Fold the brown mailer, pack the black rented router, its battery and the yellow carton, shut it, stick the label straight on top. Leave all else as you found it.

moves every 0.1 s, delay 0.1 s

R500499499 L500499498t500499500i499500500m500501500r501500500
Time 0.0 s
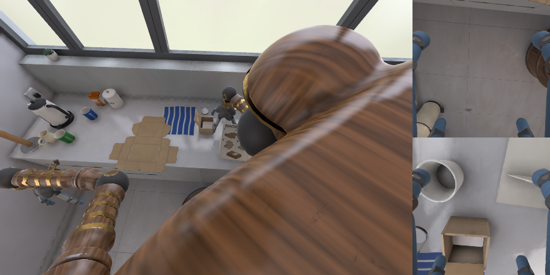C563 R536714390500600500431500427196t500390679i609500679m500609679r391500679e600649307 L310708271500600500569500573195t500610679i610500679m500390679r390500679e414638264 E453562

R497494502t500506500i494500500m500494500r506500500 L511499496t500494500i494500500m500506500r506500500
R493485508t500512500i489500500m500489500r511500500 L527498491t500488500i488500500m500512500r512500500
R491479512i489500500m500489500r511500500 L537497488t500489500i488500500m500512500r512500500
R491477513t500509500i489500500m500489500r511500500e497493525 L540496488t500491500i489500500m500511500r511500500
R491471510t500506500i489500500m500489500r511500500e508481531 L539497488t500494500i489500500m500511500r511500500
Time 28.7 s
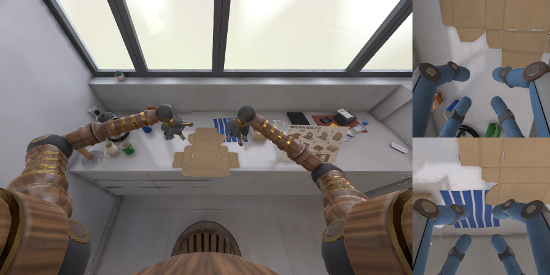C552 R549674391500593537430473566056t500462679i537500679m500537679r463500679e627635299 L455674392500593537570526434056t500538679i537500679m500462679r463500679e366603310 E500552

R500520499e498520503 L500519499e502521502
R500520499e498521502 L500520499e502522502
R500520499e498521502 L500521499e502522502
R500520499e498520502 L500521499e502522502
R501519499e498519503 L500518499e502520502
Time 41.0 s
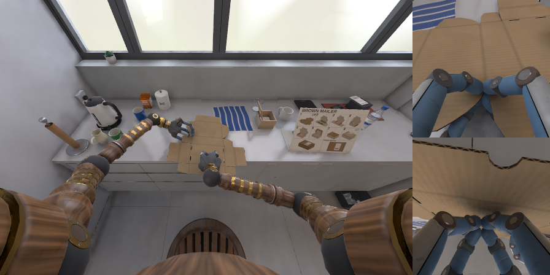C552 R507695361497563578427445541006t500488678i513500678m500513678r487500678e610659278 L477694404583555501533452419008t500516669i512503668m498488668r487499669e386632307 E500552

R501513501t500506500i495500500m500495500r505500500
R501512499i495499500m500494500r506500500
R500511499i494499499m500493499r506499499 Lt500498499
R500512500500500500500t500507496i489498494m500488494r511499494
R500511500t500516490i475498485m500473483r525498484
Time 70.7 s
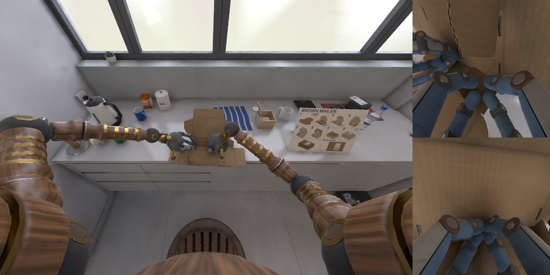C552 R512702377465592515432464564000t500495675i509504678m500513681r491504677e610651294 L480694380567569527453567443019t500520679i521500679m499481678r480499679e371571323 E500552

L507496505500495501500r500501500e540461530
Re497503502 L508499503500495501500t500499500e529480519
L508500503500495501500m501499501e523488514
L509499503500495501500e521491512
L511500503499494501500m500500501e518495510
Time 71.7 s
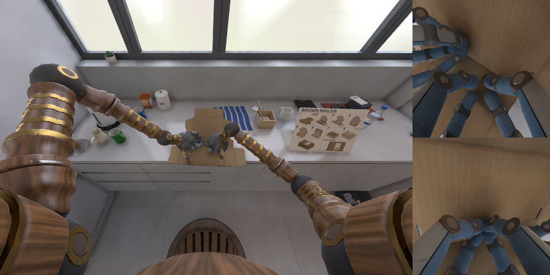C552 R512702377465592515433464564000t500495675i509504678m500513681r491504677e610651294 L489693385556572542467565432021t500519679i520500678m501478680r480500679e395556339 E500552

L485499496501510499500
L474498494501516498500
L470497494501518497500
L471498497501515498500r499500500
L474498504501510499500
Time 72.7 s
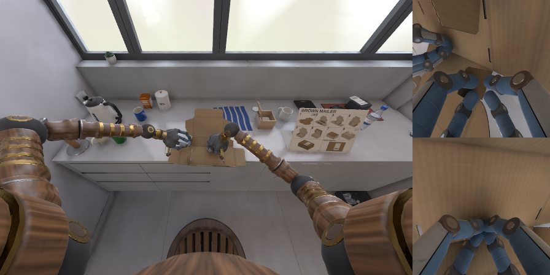C552 R512703377465592515433464564000t500495675i509504678m500513681r491504677e610651294 L469692387569568523452568444018t500519678i519500678m500481679r481500678e359585310 E500552

L470495506498499499500t500496498i494500497m500507497r506500497
L470494503t500493496i489500494m500511494r511500494e488503484
L483496502t500490495i486500493m500514492r514500492
Lr511500494
Lt500506504i507500505m500492504r493500504
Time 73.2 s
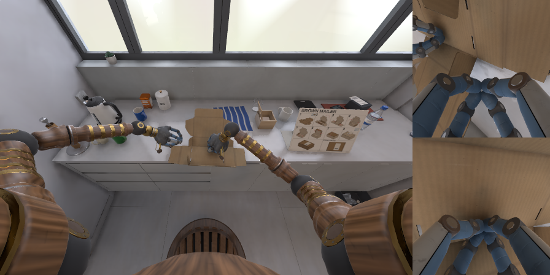C552 R512702377465592515432464564000t500495675i509504678m500513681r491504677e610651294 L457690389570568522454567442003t500512675i511500674m500489675r489500674e354587303 E500552

hold
hold
L493499487503506499500t500504501i506500502m500494502r494500502
L485499476506512499500t500503500
L482499472508514499500t500505500i506500500m500495500r494500500e485519469
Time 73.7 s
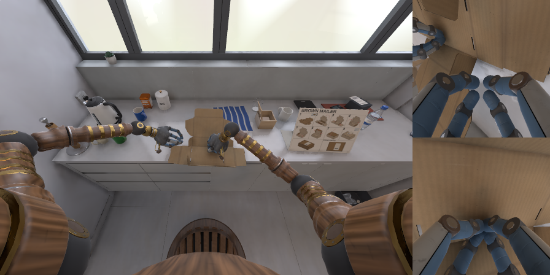C552 R512702377465592515433464564000t500495675i509504678m500513681r491504677e610651294 L454689384572567519449569449020t500519679i520500679m500480679r480500679e351591296 E500552

L482499472508515499500t500502500i502500500m500498500r498500500e487517470
L483499472508515499500t500506500i506500500m500494500r494500500e490517473
L484499473507514499500t500503500i503500500m500497500r497500500e491514474
L484499472507514499500t500507500i507500500m500493500r493500500e493513476
L483499472507515499500t500502500i503500500m500497500r497500500e494511478
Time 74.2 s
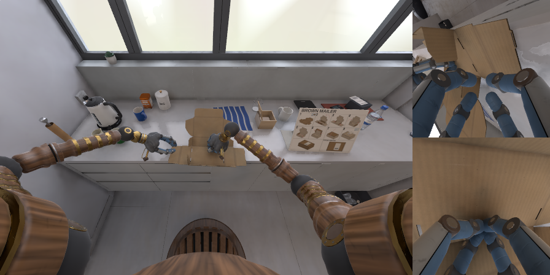C552 R512702377465592515432464564000t500495675i509504678m500513681r491504677e610650294 L446689370576564510441576473030t500525679i525500679m500475679r475500678e344598281 E500552

L483499472507515498500t500506500i506500500m500493500r493500500e494509478
L484501474507514498500t500502500i503500500m500497500r497500500e496508482
L487510477506513499500t500506500i506500500m500494500r494500500
L492521482505511500500
L499530491503506500500t500503500
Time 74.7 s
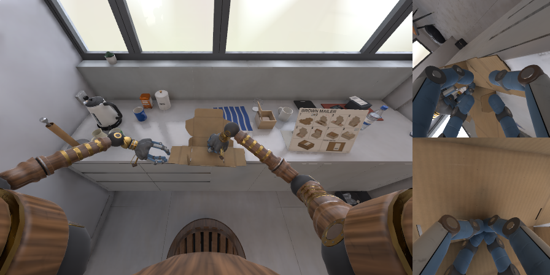C552 R512703378465592515432464564000t500495675i509504678m500513681r491504677e610651295 L437692355579561498439579499044t500532679i532500679m500468678r468500678e343604271 E500552

L506533498e510520506
L515524500
L522511500
L523498500r500500501
L521490501e501493511
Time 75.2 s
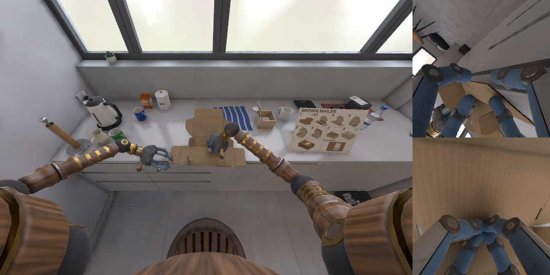C552 R512702378465592515432464564000t500495675i509504678m500513681r491504677e610651295 L443703354579561497439579502048t500534679i534500679m500466679r467498678e347611274 E500552

L513479503e497485510
L507472504e495482507
L507469506e495482506
L510469507e497484508
L513470508e499485511
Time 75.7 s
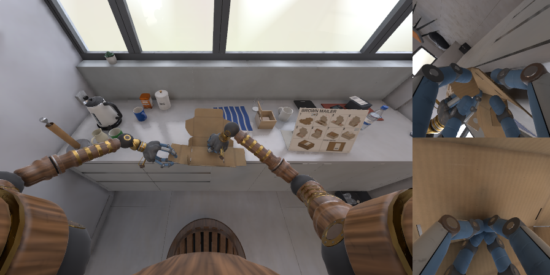C552 R512702378465592515432464564000t500495675i509504678m500513681r491504677e610651295 L450688357579562497438579502049t500535679i534500679m500466679r466500679e345602278 E500552

L515471509e500484513
L518474509
L521476509t500498499
L524479508500500499500
L526481507500500498500e507496516
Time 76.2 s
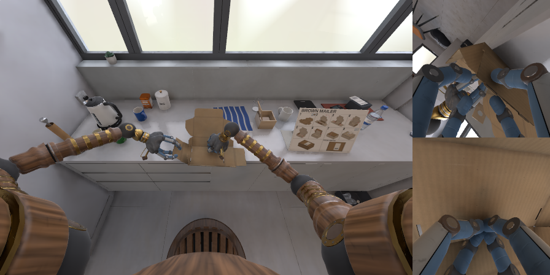C552 R512702377465592515432464564000t500495675i509504678m500513681r491504677e610651294 L459676361579562497438579502049t500535679i534500679m500466679r466500679e346595286 E500552

L528483505499500496500e508500515
L529487504498499495500t500498500e508506512
L528491504494495494500e509511510
L525495504489492493500t500499500r501500500e510514509
L522499503486491494500i499500500m500501500e510511510
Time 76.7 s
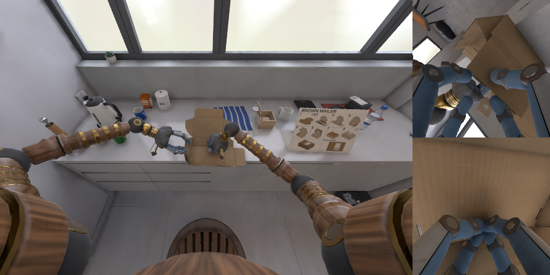C552 R512702377465592515432464564000t500495675i509504678m500513681r491504677e610651294 L475668364584554496446584490048t500534679i534500679m500466679r467499679e350597293 E500552

L520502503485491496500t500498500i498500500m500502500r501501500
L517504502485491498500t500495498i494500498m500505498r505502498
L514506502485490500500t500490496i487500495m500512495r512503495
L513507502484490501500t500485493i479500490m500520490r520504490e508494515
L513508501484491501500t500485493i479500489m500521490r520504490e509493516
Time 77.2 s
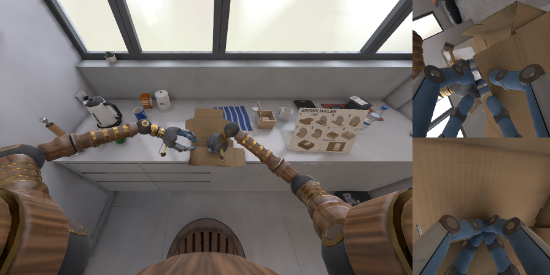C552 R512702377465592515432464564000t500495675i509504678m500513681r491504677e610651294 L484670365586550497453579461034t500527676i526500676m500474676r475498676e355597300 E500552

L513508501488493502500i487500493m500514493r514501493e509490517
L512508501493495504500t500512507i516500509m500485509r484500509e509489517
L508505500497497503500t500519509i519499510m500482510e507495511
Lt500521510e503498504
L500501499500500500500t500515506
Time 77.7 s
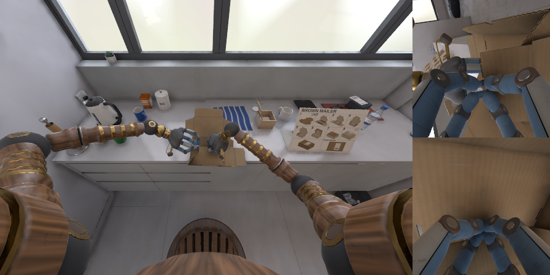C552 R512702377465592515432464564000t500495675i509504678m500513681r491504677e610651294 L489673366585553497455569444038t500529678i528500678m500472678r472500678e358592306 E500552

Lt500511504
Lt500507503i501500501
R500500500500500500500 L500500500t500504502
Lt500502501
Lt500501500
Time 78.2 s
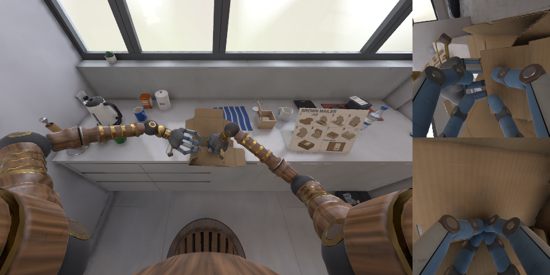C552 R512702377465592515433464564000t500494675i509503679m500513680r491504677e610651293 L489673365585553496454569444047t500536682i530500679m500470679r470500679e358592305 E500552

Lt500499499
Lt500498499
Lt500497499
Lt500497499
R500503498 L504501499499499501500t500497499
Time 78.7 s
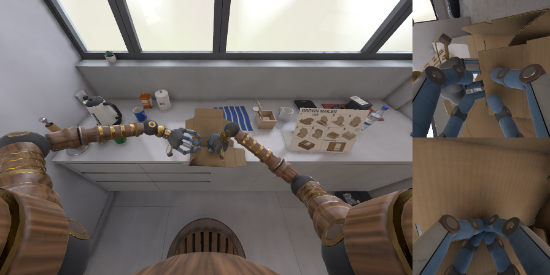C552 R512702377465592515433464564000t500494675i509503679m500513680r491504677e610651293 L489673365585553496454569444044t500533680i530500679m500470679r470500679e358592305 E500552

R499509497 L509504499498498502500t500497499
R499514496499499500500 L510505499498498503500t500497499i499500500m500501500
R499514496498499499500 L500501499500500501500t500497499r501500500
L490495499503502499500i498500499r502500499
L484493500505502498500t500497499i494500497m500506498r507500497
